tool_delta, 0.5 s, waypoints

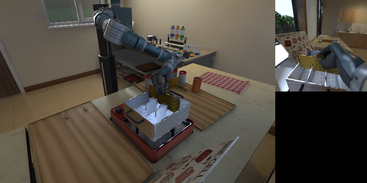R 110 325 555, 2 68 -73, -79 -44 -43, 0, tips 19 51 118, 24 60 126, 5 56 125, -10 43 56, -22 42 51. Base. Camera 1277, -1 50 86, 100 2 0

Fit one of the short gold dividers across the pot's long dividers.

R488490513500500500500t505534473i495471486m499475484r500499500l500500500
